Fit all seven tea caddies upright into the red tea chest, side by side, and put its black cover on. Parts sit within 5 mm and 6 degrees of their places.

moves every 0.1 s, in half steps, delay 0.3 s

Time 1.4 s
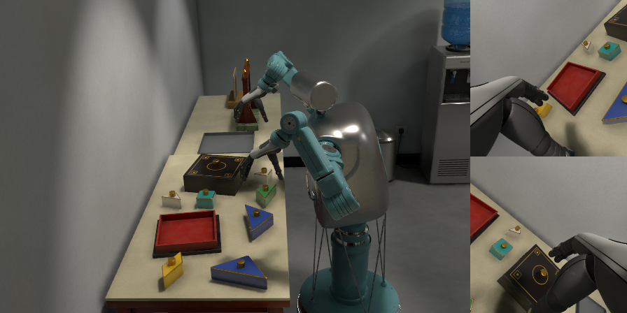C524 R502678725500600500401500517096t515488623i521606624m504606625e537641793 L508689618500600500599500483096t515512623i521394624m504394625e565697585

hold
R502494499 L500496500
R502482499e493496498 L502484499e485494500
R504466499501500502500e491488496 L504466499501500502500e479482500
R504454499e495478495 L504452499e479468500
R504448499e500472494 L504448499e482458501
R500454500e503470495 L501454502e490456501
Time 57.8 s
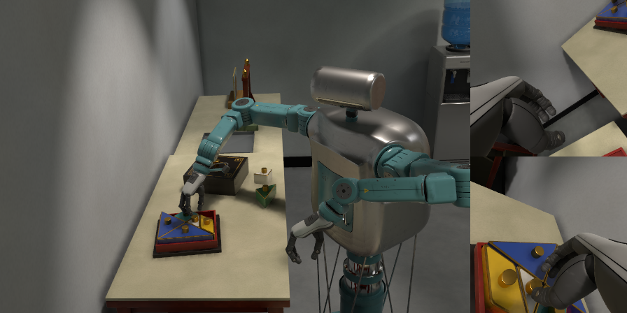C524 R446733646500600499428499430029t516525624i521568626m504569626e496670727 L531705529500600500600500508027t515475624i521432625m504432625e622644502

B500500445
B500500438
B500500436
B500500439
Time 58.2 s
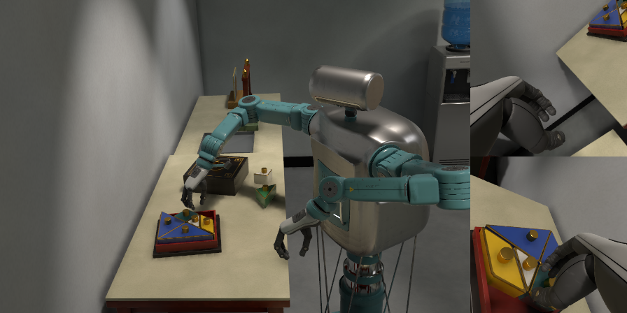C524 R448733664500600499421499439029t516525624i521568626m504569626e507670738 L519705537500600500600500497027t515475624i521432625m504432625e606643501

B500500447
B500500460
B500500476
hold
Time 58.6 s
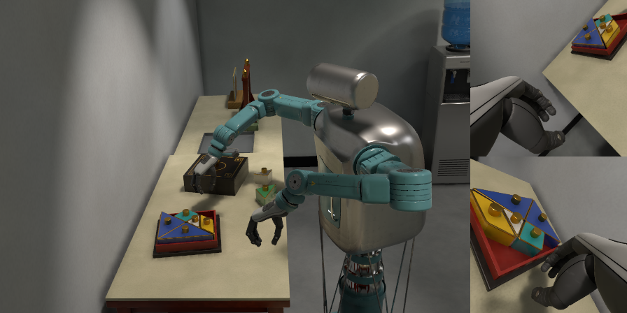C524 R456733691500600499411499454029t516525624i521568626m504569626e528670753 L503705554500600500598500479027t515475624i521432625m504432625e581643501

hold
hold
hold
hold
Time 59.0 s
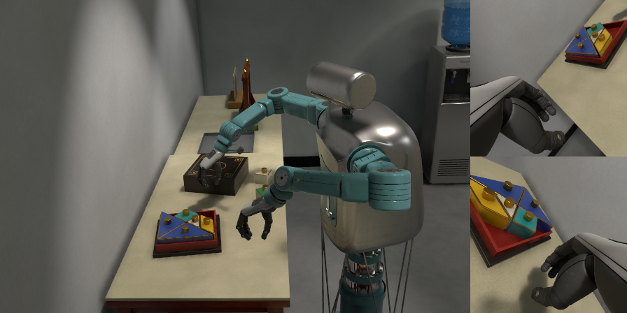C524 R459733697500600499409499458029t516525624i521568626m504569626e533670756 L499705558500600500597500474027t515475624i521432625m504432625e575643502

R500496500 L500496500
R500484500e506502500 L502484499e504470505
R502466499e510498499 L502468499e505440511
R502452501e512486497 L502452501e506424515
R500446500e510480497 L502446501e506426515
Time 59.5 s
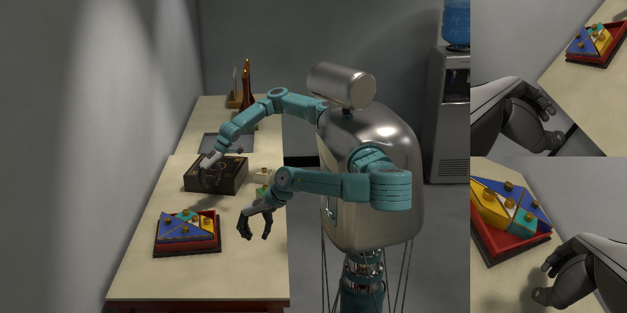C524 R459733697500600499409500458029t516525624i521568626m504569626e533670756 L500705558500600500597500474027t515475624i521432625m504432625e576643502

R499452498e507478496 L500450500e506434513
R499460498e507478496 L498460499e503442510
R500462500e507480494 L498464499e501444510
R500466500e507482494 L498466501e498446509
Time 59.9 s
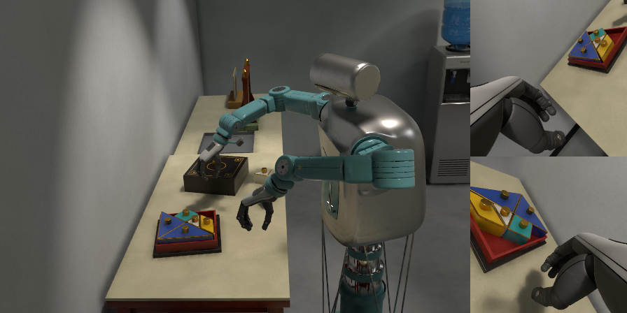C524 R459722697499600499409499458029t516525624i521568626m504569626e535667756 L500694558499600500597501474027t515475624i521432625m504432625e578626506

R500480500e506486492 L500478500e494454508
R498496501e502500493
L500502500
hold
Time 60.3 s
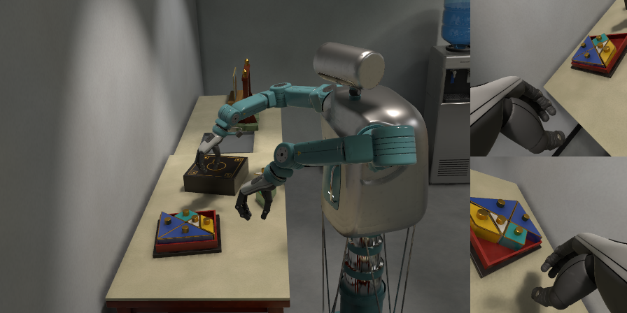C524 R459715697500600499409499458029t516525624i521568626m504569626e536664755 L500687558500600500597500475027t515475624i521432625m504432625e577618507

hold
hold
R515502502500498500500t500499500i500501500m500501500 L500498500
R533510505500496500500t500497500i500503500m500503500
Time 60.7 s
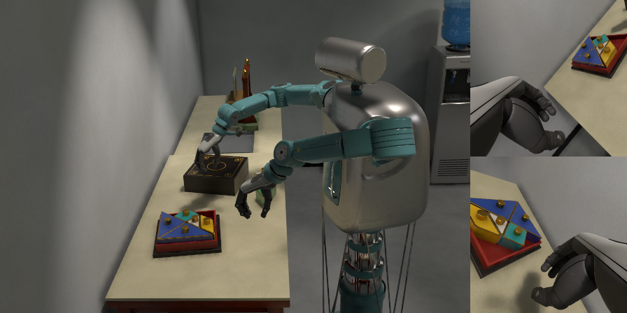C524 R459715697500600500409500458029t516525624i521568626m504569626e536664754 L499687558500600500597500475027t515475624i521432625m504432625e577615508

R561522512500494500500
R588534517500490500500
R609546519500488500500
R620554521499488498500
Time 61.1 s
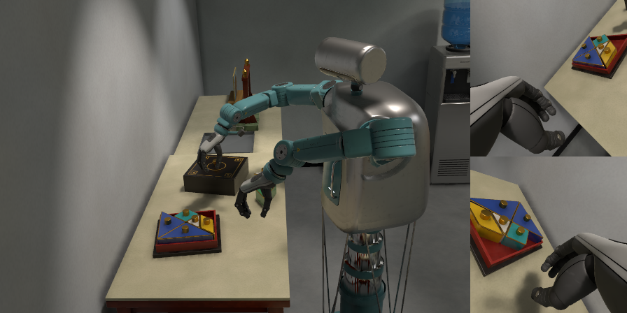C524 R462715697500600500410499457031t516524624i521569626m504570626e539663756 L499686558500600500597500474027t515475624i521432625m504432625e577615508

R624556522499486498500
R622556522501486498500
R614548520500488500500
R600540518500490500500
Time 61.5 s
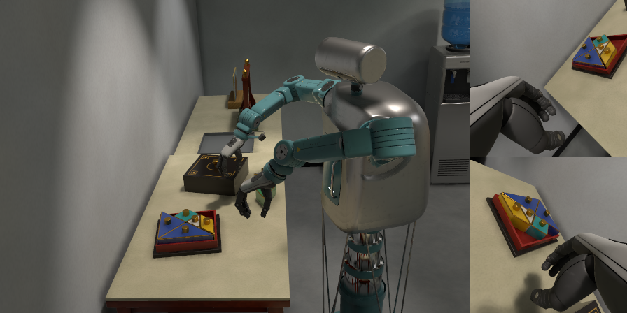C524 R486726702500600500414499449034t515522624i521571626m504572626e558658766 L499686558499600500597500474027t515475624i521432625m504432625e577615508

R574528513499492498500
R545516506499494498500
R521508502
hold
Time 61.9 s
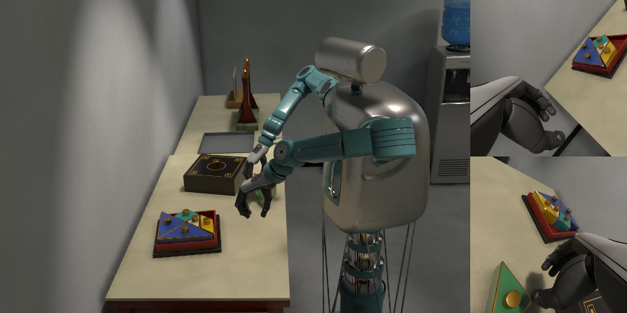C524 R509735706499600500419499442034t515522624i521571626m504572626e569650769 L499686558499600500597501474027t515475624i521432625m504432625e577615508

hold
hold
hold
R499514498
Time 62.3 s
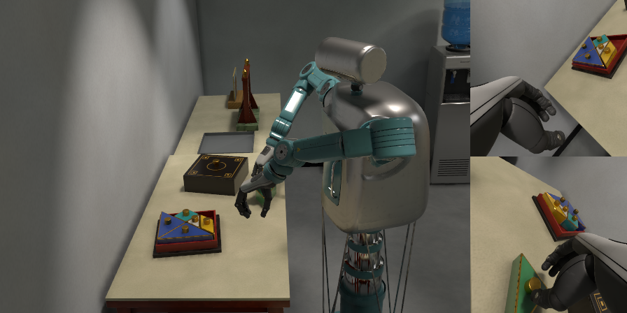C524 R514737707500600500420500440034t515522624i521571626m504572626e571649769 L499686558499600500597500474027t515475624i521432625m504432625e577615508

R499526498t500504500i500495500m500496500
R499534498t500506500i500493500m500494500
R500532500i500493500m500494500
R502526499t500505500i500492500m500494500
R500516500t500504500i500493500m500494500
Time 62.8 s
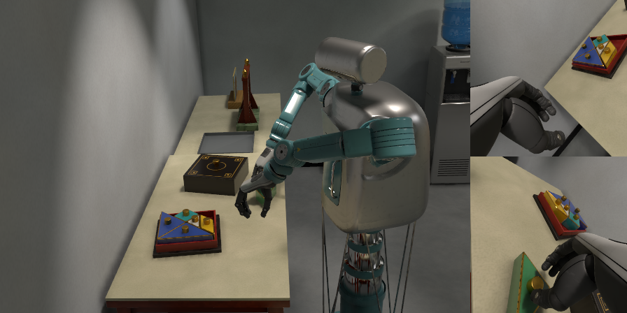C524 R513739706500600500420500440033t515523624i521570626m504571626e569651769 L499686558499600500597500474027t515475624i521432625m504432625e577614508

Rt499502500i500498499m500494499
Rt500501500i499497499m500499500
R500502500t500509498i499492498m501498499
Rt501515496i499488497m501496498
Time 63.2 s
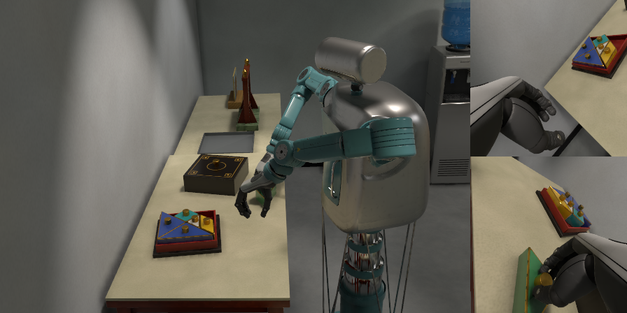C524 R513745706500600500420500441020t516528625i522562627m504563626e567654768 L499686558499600500597500474027t515475624i521432625m504432625e577614508

Rt501516495
Rt502517495i499488496m500495498
hold
Rt502517495m500494498
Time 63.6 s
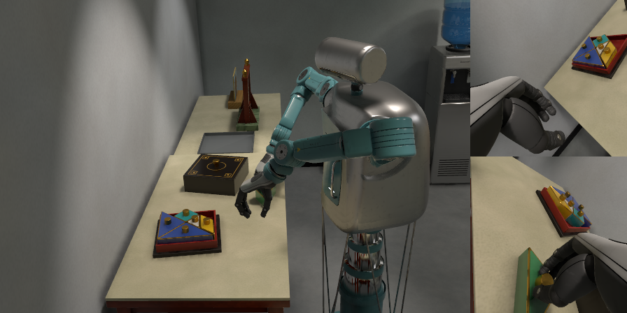C524 R513745706500600500420500441017t515529625i521560626m504562625e567654768 L499686558499600500597500474027t515475624i521432625m504432625e577614508

hold
R499492502500502500500t502518494i499488495
R493476504500506500500t502519494i499487495
R472448512500518500500m501494497
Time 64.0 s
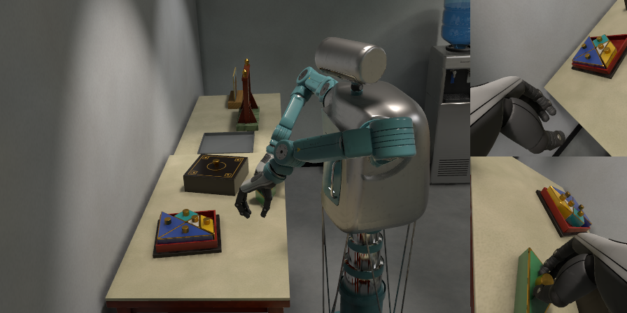C524 R513745706500600500420500441017t515529624i521559626m504561625e567654768 L499686558499600500597500474027t515475624i521432625m504432625e577614508

R448420523500536500500
R423408530500554500500t502519494
R404416535500572500500t502520493i499486495
R395440531500578500500
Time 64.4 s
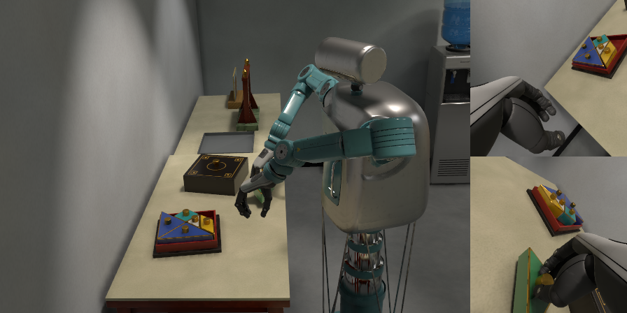C524 R510738708500600500414500448016t515529624i521560626m504562625e568652768 L499686558499600500597500474027t515475624i521432625m504432625e577615508

R394468523502578499500
R402490513502576501500e406556468
R407498503502572501500
R415498493502568501500
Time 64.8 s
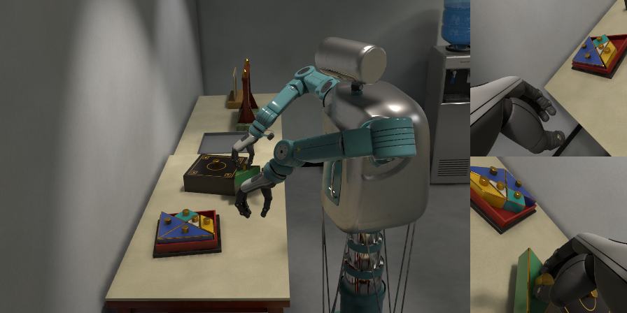C524 R487722715501600500400501504016t515530624i521560626m504562625e560656766 L499686558499600500597500474027t515475624i521432625m504432625e577614508

R424500480501564502500
R431504469501558502500
R437504459502554501500
R444506447502548501500
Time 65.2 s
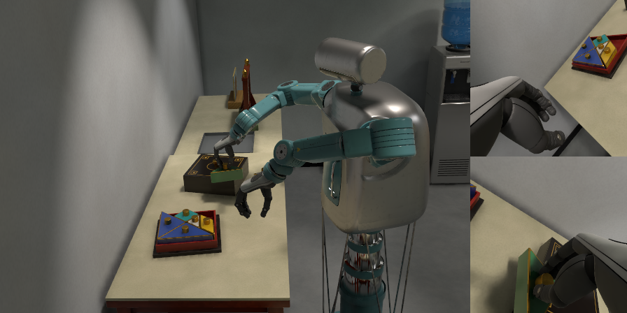C524 R469722714501600499414501552016t515530624i521560626m504562625e540666756 L499686558499600500597500474027t515475624i521432625m504432625e577615508

R453506436502544501500e424516407
R463508425502540499500e428496406
R470506415500536500500e431480403
R476506405501530502500e436472395
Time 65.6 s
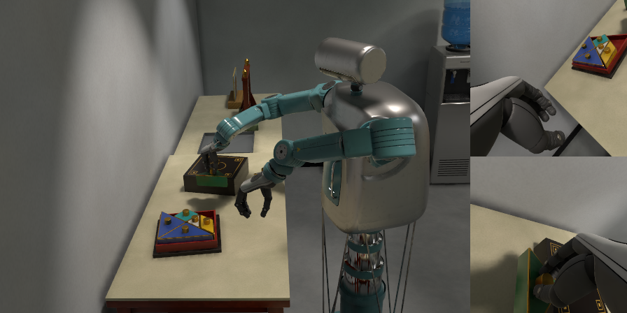C524 R457723704500600500439500579016t515530624i521560626m504562625e523672737 L499686558500600500597500475027t515475624i521432625m504432625e577614508

R483504395501526502500e447468390
R491502393500522500500e458474387
R496502395500516500500e470478392
R501502413500510500500e481488410
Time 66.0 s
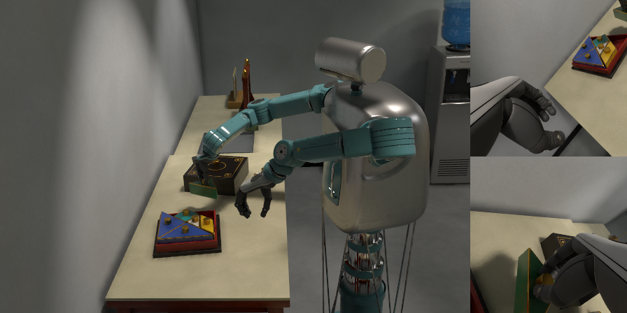C524 R452725684500600500459500591016t515530624i521560626m504562625e510667716 L499686558500600500597500475027t515475624i521432625m504432625e577614508

R502502439501506502500
R503500466500504500500
hold
hold
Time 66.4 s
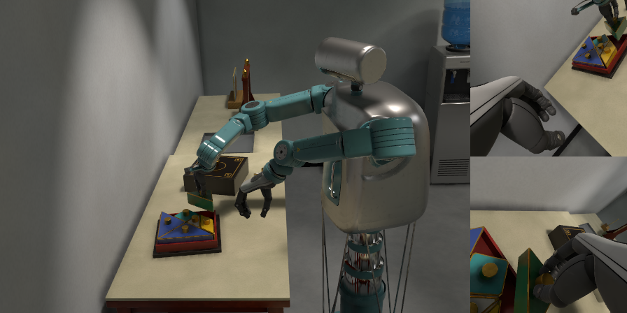C524 R452726665500600500467500595016t515530624i521560626m504562625e506665697 L499686557500600500597500474027t515475624i521432625m504432625e577614508

R500500500
R500500500
R500500500
R498506501501502502500
R498516501501506502500
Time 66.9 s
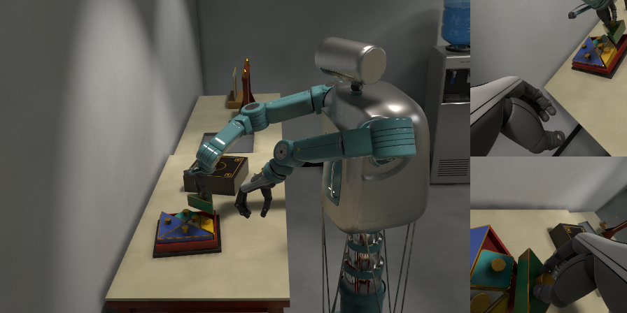C524 R452726664500600500468500595016t515530624i521560626m504562625e506665695 L499686558499600500597500474027t515475624i521432625m504432625e577614508

R498530499
R499542498
R500548500
R500546500501500502500
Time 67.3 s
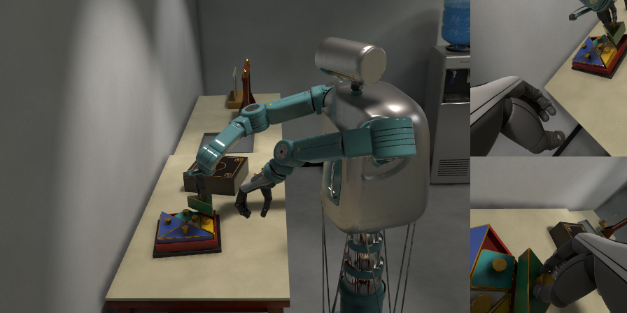C524 R452729664500600500471500596016t515530624i521560626m504562625e506666693 L499686558499600500597500474027t515475624i521432625m504432625e577614508

R500538500
R500530500t502515496i500489496m500495498
R500518500t501505499i500496499m500498499
R500508500t500499500i500501500m500501500
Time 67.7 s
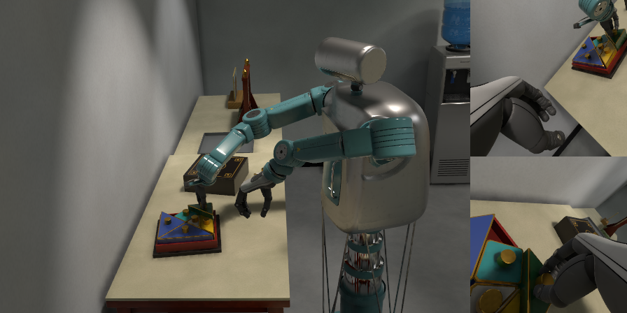C524 R452738664499600501471499596016t515530624i521560626m504562625e507670691 L499686558499600500597500474027t515475624i521432625m504432625e577614508

Rt500499500i499502500
R500500500t500499500i499502500m500502500
Rt500498500i500502500m500503500
Rt500496500i500506500m500505500
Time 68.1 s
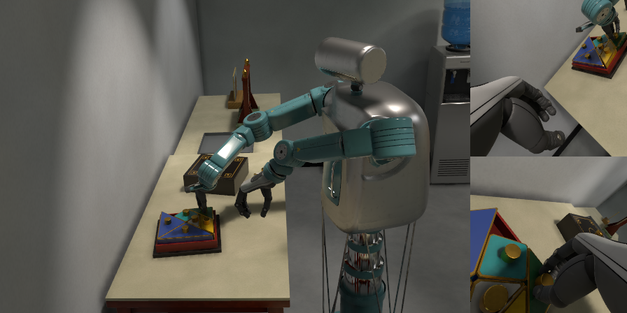C524 R452741664499600501471499596021t515527624i521562626m504563626e508672689 L499686558499600500597500474027t515475624i521432625m504432625e577614508

Ri500507500
Rt500499500i500505499
Rt500501500
R500492500t500498500i500503500m500503500
R500476500499500498500i500503500
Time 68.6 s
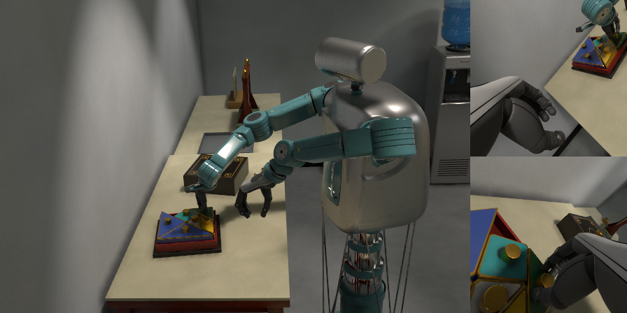C524 R452741664499600501471499596029t515524624i521568626m504568626e508672689 L499686558499600500597500474027t515475624i521432625m504432625e577614508

R504466505498496499500
R510468514499490498500
R521478531500474500500
R538490554500456500500
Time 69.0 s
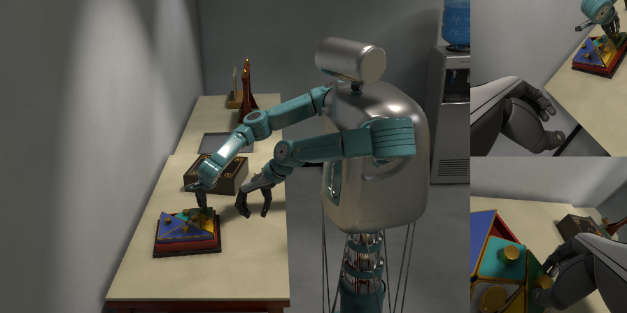C524 R452738664500600500470500595033t515523624i521571625m504571626e507670692 L499686558499600500597500474027t515475624i521432625m504432625e577614508

R554498576500442500500
R566502589499432498500
R574502596499430498500
R577502597499432498500
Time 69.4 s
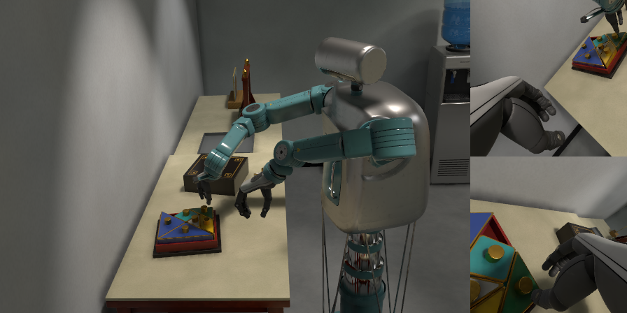C524 R457734672499600500449499586034t515522624i521572625m504571626e509667714 L499686557500600500597500474027t515475624i521432625m504432625e577615508

R577502597499438498500
R575502598499442498500
R575502598500448500500
R575504598500454500500
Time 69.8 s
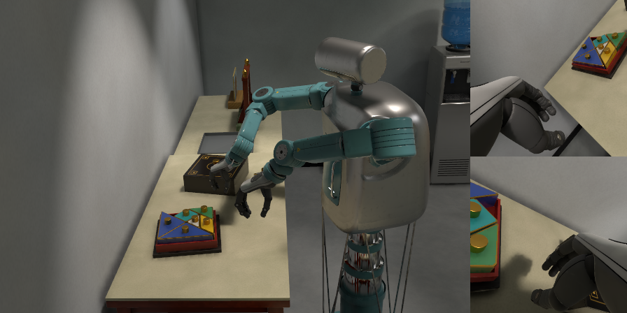C524 R470735690499600500417499556034t515522624i521572625m504571626e520662739 L499686558499600500597501474027t515475624i521432625m504432625e577615508

R575506599499458498500
R573508600499462498500
R573508600500468500500
R575508598500472500500
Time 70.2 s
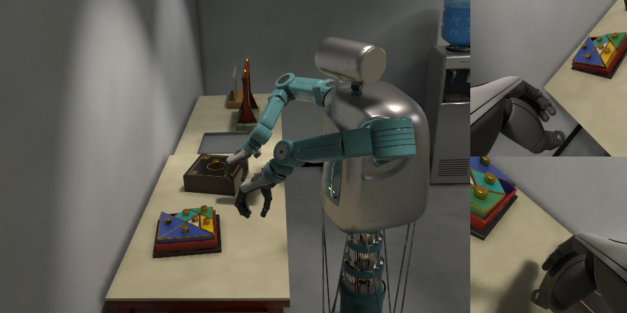C524 R486735710499600500402499520034t515522624i521572625m504571626e547656762 L499686558499600500597501474027t515475624i521432625m504432625e577615508

R569506593500478500500
R563506586500482500500
R550506569500488500500
R534502547500494500500
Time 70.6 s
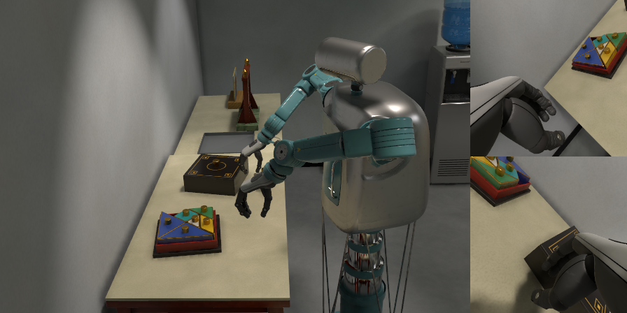C524 R504737734499600500400499493034t515522624i521572625m504571626e582648769 L499686558499600500597501474027t515475624i521432625m504432625e577615508

R517500524
hold
R501500502
hold
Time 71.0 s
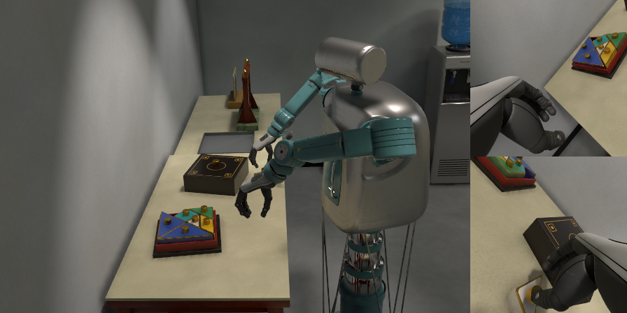C524 R513737746499600500401499485034t515522624i521572625m504571626e589643769 L499686558499600500597500474027t515475624i521432625m504432625e577615508

hold
R502514499501498498500
R504526499t500504500i500497500m500496500
R502532499t500506500i500495500m500494500
R500532500m500494500
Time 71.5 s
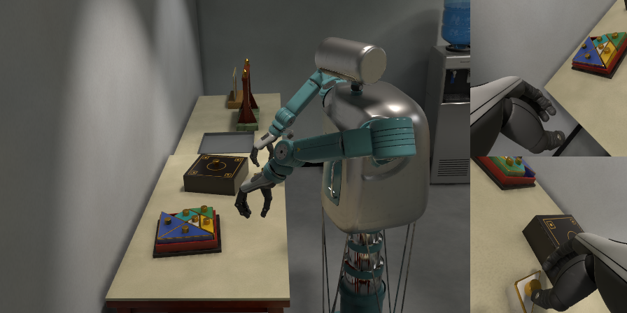C524 R513738747499600500401499485034t515522624i521572625m504571626e589643769 L499686558499600500597500474027t515475624i521432625m504432625e577614508

R500524500t500505500i500495500m500494500
R500514500t500504500i500495500m500494500
R500506500t500504500i500495500m500494500
Rt500499500i500495500m500499499
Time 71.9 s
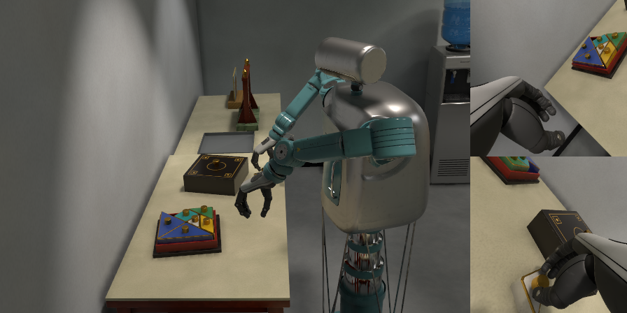C524 R514743747500600500401500485025t515527624i521567625m504566626e587646769 L499686558499600500597500474027t515475624i521432625m504432625e577614508

Rt500504499i500498500m501497499
Rt501512497i500494498m501495498
Rt502519494i500491496m501493497
Rt501515495i500493497
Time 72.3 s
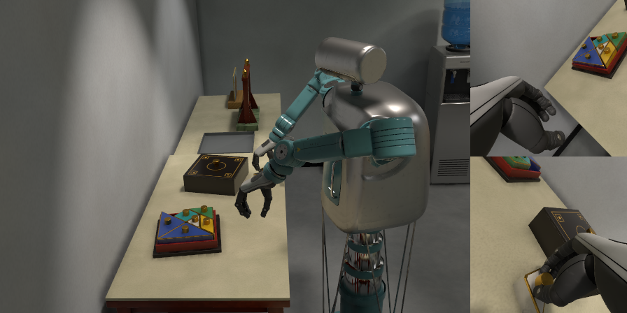C524 R514745747500600500401500485020t515528625i521562626m504562626e586647769 L499686558499600500597500474027t515475624i521432625m504432625e577614508

Rt501514496m500494498
Ri499493498
hold
R500492500
